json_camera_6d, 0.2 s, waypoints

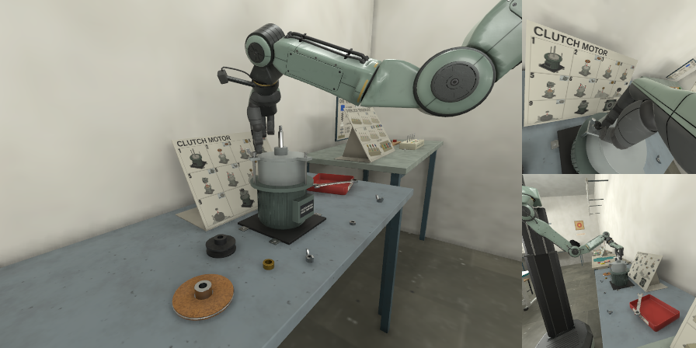R -7 -78 694, 3 97 24, -4 -24 97, 0, tips 19 42 149, 22 62 150, 8 52 90, -14 49 79. Base. Camera 337, -4 -97 -24
{"arm": {"position": [-0.007, -0.078, 0.694], "rotation": [-0.999, 0.043, -0.034, -0.043, -0.242, 0.969], "gripper": 0.000, "thumb": [0.019, 0.042, 0.149], "index": [0.022, 0.062, 0.150], "middle": [0.008, 0.052, 0.090], "ring": [-0.014, 0.049, 0.079]}, "base": [0.000, 0.000, 0.000]}

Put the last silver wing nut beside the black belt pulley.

{"arm": {"position": [-0.007, -0.079, 0.694], "rotation": [-0.999, 0.043, -0.034, -0.043, -0.242, 0.969], "gripper": 0.000, "thumb": [0.020, 0.054, 0.145], "index": [0.024, 0.049, 0.146], "middle": [0.008, 0.051, 0.086], "ring": [-0.014, 0.049, 0.075]}, "base": [0.000, 0.000, 0.000]}
